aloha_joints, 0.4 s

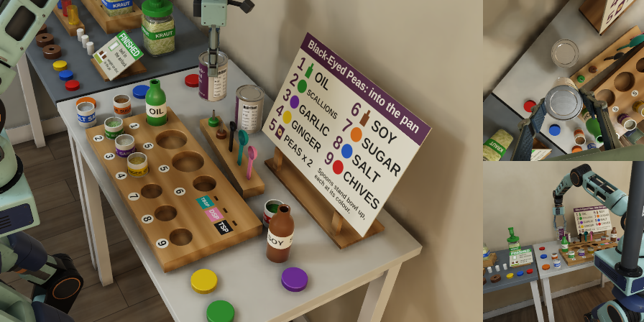R joints -31 49 -27 64 21 71 35, 632 180 182, 1 1 -100, -50 -86 -1, 74. Torso joints 353. Base. Camera 21 -940 951, 41 64 -65, 86 -50 5
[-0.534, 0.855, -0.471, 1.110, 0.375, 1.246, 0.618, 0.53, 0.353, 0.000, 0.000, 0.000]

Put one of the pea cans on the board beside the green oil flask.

[-0.615, 0.599, -0.535, 1.534, 0.332, 1.099, 0.532, 0.48, 0.353, 0.000, 0.000, 0.000]
